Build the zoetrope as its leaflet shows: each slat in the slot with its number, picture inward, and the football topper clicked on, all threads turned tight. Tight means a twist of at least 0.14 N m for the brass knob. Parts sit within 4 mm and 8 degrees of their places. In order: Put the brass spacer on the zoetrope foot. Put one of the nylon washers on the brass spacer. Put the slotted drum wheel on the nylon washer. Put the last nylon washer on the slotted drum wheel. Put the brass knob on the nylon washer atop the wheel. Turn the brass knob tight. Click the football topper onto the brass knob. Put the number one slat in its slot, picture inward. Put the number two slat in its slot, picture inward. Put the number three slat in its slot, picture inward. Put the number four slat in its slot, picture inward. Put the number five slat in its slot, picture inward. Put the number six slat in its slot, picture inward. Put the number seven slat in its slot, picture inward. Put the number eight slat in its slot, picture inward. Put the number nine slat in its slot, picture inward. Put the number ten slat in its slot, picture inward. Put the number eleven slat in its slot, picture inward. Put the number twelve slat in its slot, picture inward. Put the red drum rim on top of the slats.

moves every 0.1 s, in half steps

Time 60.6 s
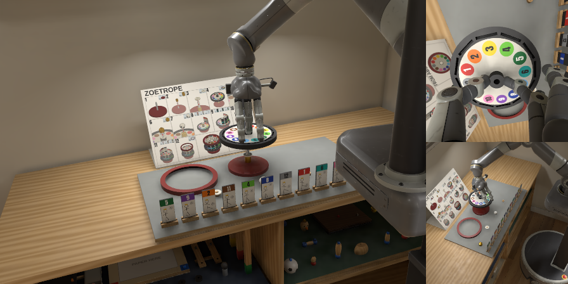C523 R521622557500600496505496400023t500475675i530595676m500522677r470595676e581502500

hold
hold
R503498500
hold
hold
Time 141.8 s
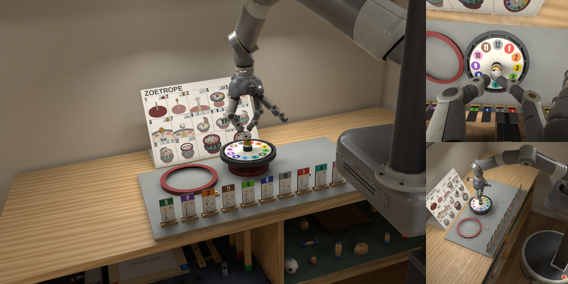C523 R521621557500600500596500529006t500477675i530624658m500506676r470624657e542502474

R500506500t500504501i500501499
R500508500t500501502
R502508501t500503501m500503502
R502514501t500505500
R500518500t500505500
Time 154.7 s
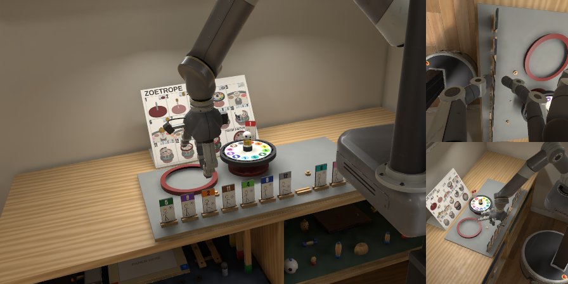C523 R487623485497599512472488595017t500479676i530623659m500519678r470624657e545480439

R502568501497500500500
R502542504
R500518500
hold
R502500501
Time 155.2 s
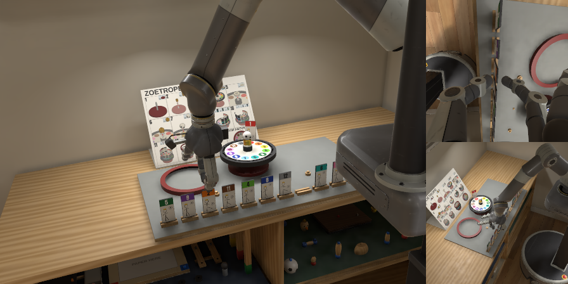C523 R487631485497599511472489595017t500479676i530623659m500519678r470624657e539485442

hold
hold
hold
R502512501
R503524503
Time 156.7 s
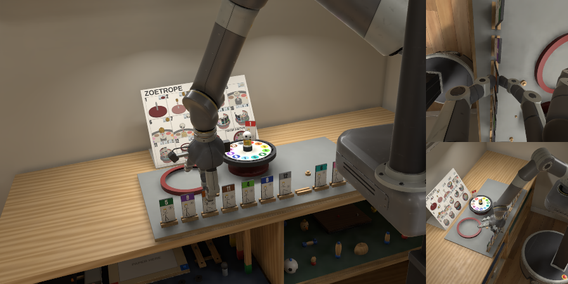C523 R487641486497599511472489595000t500487676i530621660m500509678r470623658e535491445

Rt500522488i500494505m500466480r500493506
Rt500521489i500493506m500468481r500492506
R502498501i500494504r500492506
R500488500i500495503m500468481r500492506
R500474500i500495503r500492505
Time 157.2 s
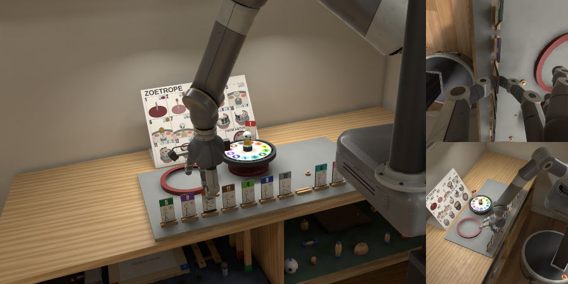C523 R487639486497599511472489595000t500488675i530610669m500509677r470611667e535490445

R500464500i500493504r500492505
R500456500t500520490i500492504r500492505
R500438500i500493504r500492505
R502418501i500494503r500492504
R503402505i500494503r500494503
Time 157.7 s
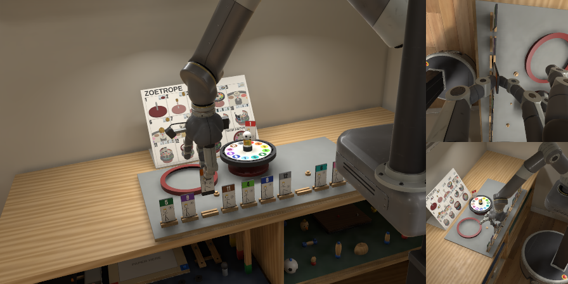C523 R487621487496599511472489595000t500488675i530600674m500509677r470599674e543481441

R508398515501504498500
R521410540498514499500i500496502r500496502
R536432566497524497500
R547462586497530497500
R553486594497532500500
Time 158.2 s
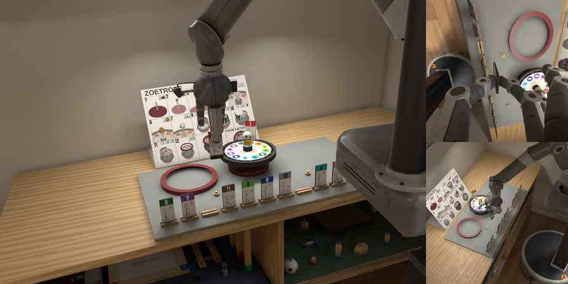C523 R496603502499600510491490599000t500488675i530595676m500509677r470595676e554473442

R555498598497532500500
R557500600498534499500
R555500598498534499500e491520540
R555500598497534500500e492522543
R555500598499534502500
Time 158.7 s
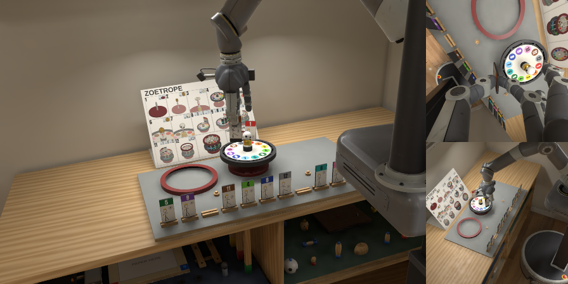C523 R512603530502600507523493597000t500488675i530595677m500509677r470595677e553478454

R557500600499532502500
R555500598499532502500
R555500598500534500500
R555500595500534500500
R555506595499532502500
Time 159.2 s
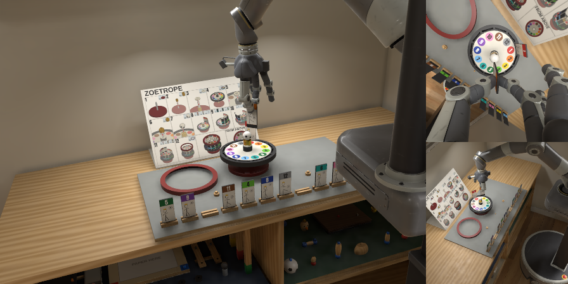C523 R527603557503600504553495585000t500488675i530595677m500509677r470595677e553487470

R553526591499530502500
R545548582500528503500
R531566556500520503500
R518574529502510501500
R506562511
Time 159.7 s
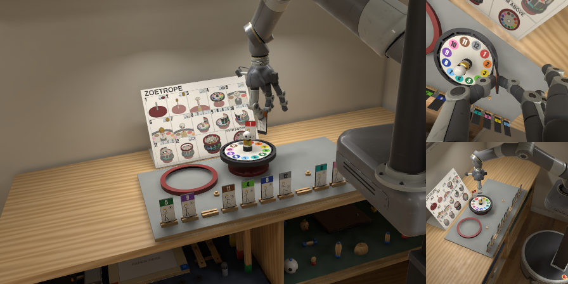C523 R537619573503600502568497573000t500488675i530595677m500509677r470595677e554502486

R499542502
R498520499
hold
R498498499500500500500
hold
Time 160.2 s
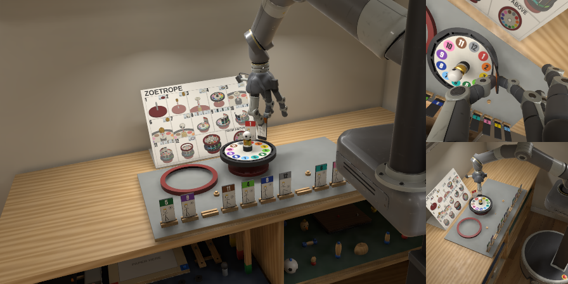C523 R536622573503600503568496573000t500488675i530595677m500509677r470595677e553505487

hold
R501510498
R500518497
R500522497
R500520500
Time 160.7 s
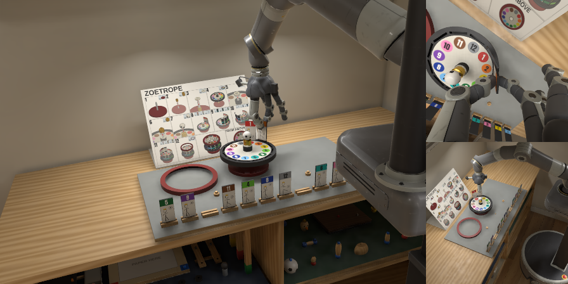C523 R536626573503600503568496573000t500488675i530595677m500509677r470595677e552506488

R500512500500502500500
R500502500
R500498500500500500500
hold
Rt500515493m500475487
Rt500505498m500491496
R500502500t500499500m500501500
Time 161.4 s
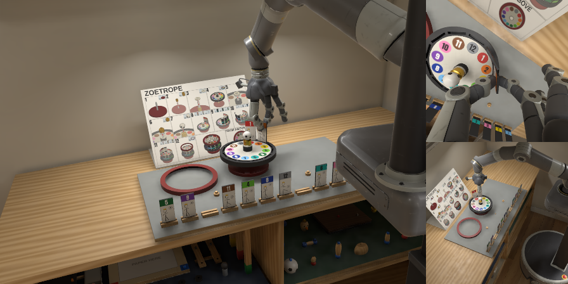C523 R536627573503600503568496573000t500488675i530595677m500509678r470595677e552507489

Rt500498500m500502500
Rt500497500m500503500
Rt500496500m500503500
Rt500492500i500515492m500507500r500515492
Rt500494500i500522487r500520488
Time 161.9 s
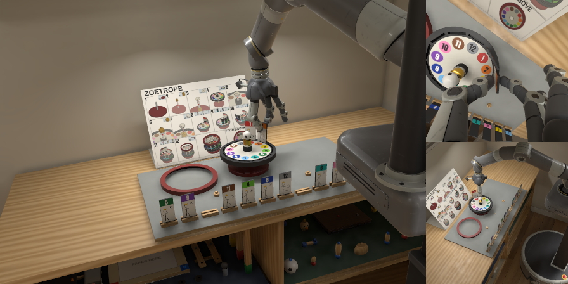C523 R536627573503600503568496573011t500481675i530602673m500516678r470602673e552507489

Ri500522486r500521487
Ri500514490r500516489
R501490498i500509492r500511491
R501474498i500506495r500507494
R514464491500494500500i500504496
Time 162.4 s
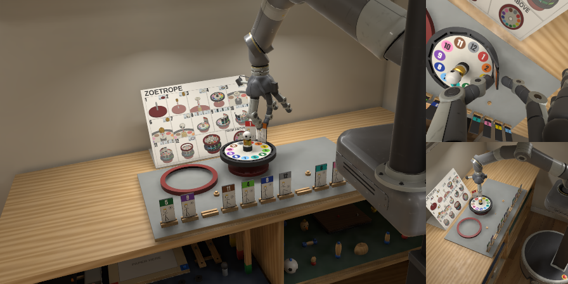C523 R537624573503600503568496573017t500479675i530624658m500519678r470623658e553506488

R535462472500484500500
R556470454501474498500
R574484440501466498500i500505496
R585496433501462498500i500505496
R586500432501462498500
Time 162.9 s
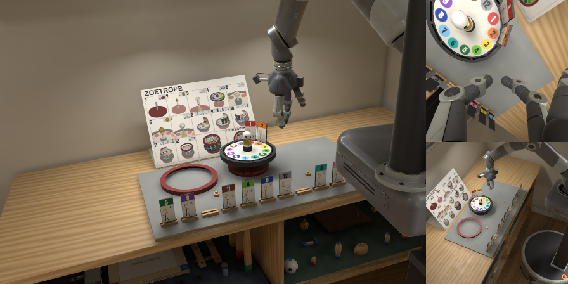C523 R555619558502600506543494590017t500479675i530623658m500519678r470625657e563488480

R586500432503462497500
R584500430503462497500
R587500430501462498500
R586500432500462500500
R586500432501462498500
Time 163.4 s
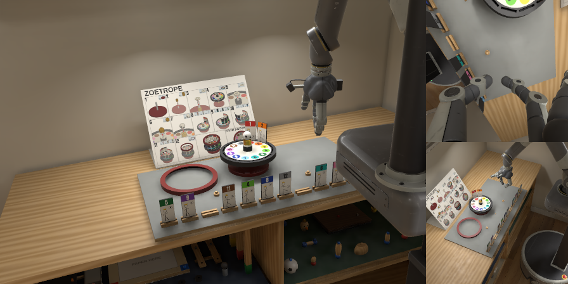C523 R579619539500600509507491599017t500479675i530625657m500519678r470625657e580474471

R586500432501464498500
R586500432501464498500
R586502432502462501500
R571520443500468500500
R547546464500480500500
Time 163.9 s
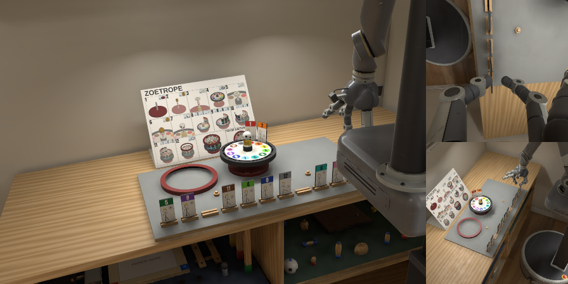C523 R601622521497599512474488596017t500479675i530625657m500519678r470625657e599467464

R522558484500490500500
R508548494
R501528498
hold
R499502502
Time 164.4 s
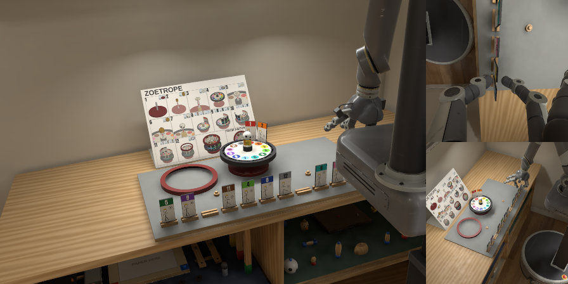C523 R602631520496599511472488595017t500479675i530625657m500519678r470625657e603471473

R500500500
hold
R500506500
R500518503
R500528503
R500532503
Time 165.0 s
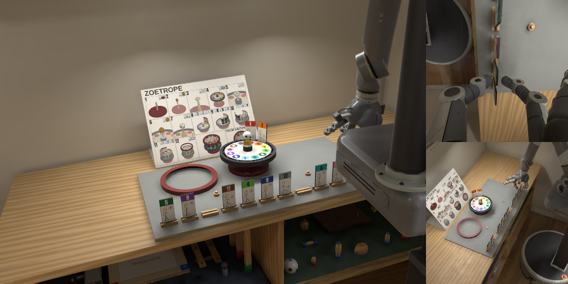C523 R602636520497599511472488595017t500479675i530625657m500519678r470625657e604474477

R499530502t500504500m500495500
R499526502
R500518503m500495500
R500510500t500504501m500495500
R500502500t500504501m500495500
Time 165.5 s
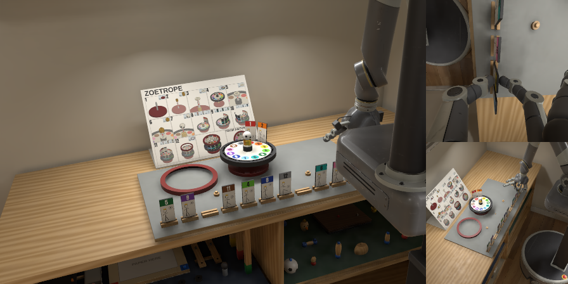C523 R602641521497599511472488595006t500483676i530625657m500512678r470625657e605478482

R500500500t500504500m500495500
Rt500505500m500495500
Rt500501499m500498499
Rt500509496i500498502m500486493r500497503
Rt500516492i500495505m500474486r500493506
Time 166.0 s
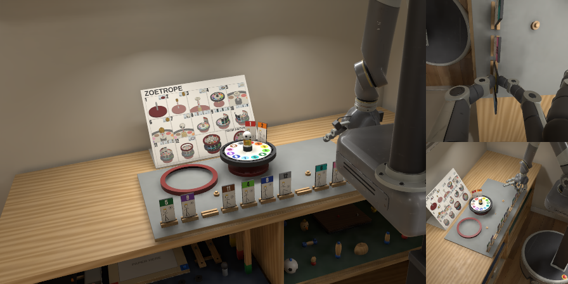C523 R602641521497599511472488595000t500487676i530624658m500509678r470623658e605478483

Rt500522489i500492507m500467481r500493506
R500494500i500492507m500469481r500492506
R500482500i500492506m500469482r500492506
R500470500i500492506r500492506
R500462500i500493505r500492505
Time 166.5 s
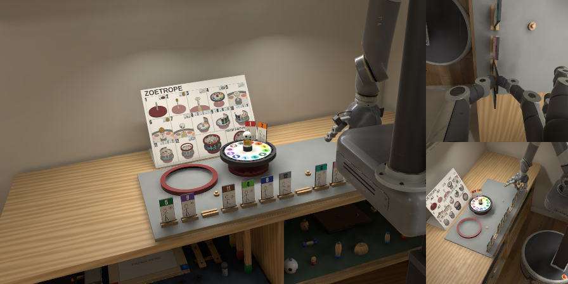C523 R602636521496599511472488595000t500488675i530612668m500508677r470611668e604476479

R497450500i500493504r500492505
R495430503498504499500i500497502r500493504
R477432514498516499500i500497502r500492504
R453458533497534500500i500495503
R434480549496548499500i500497502r500494503e445508502
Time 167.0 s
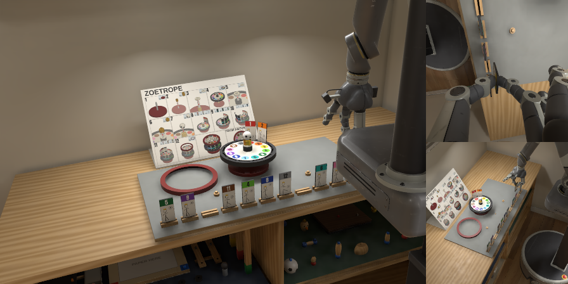C523 R595622526499599511490489599000t500488675i530604672m500508677r470600674e596468467

R425492556496556499500r500494503
R419496557497560500500i500499500
R413500560497564500500i500500499
R409500564497568500500i500499500
R408500566499568502500i500496502
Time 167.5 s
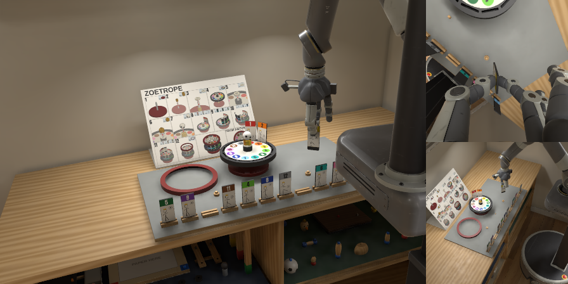C523 R571621543504600506549493587000t500488675i530603673m500508677r470595676e575477472

R409500564499568502500i500494503
R409500564499568502500
R412500564500566503500
R422500556500558503500i500497501
R435500547500550503500
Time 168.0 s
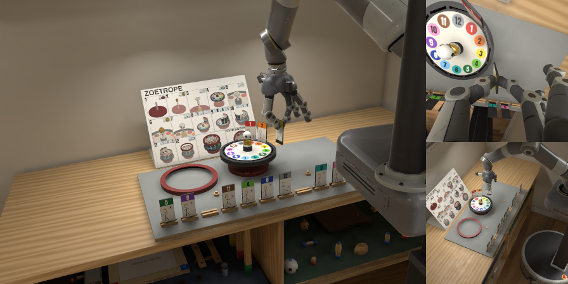C523 R548621560505600501590495543000t500488675i530596676m500508677r470595676e555493479

R455506533500534503500
R473512519500520503500
R489508509
R497502503502502501500
hold
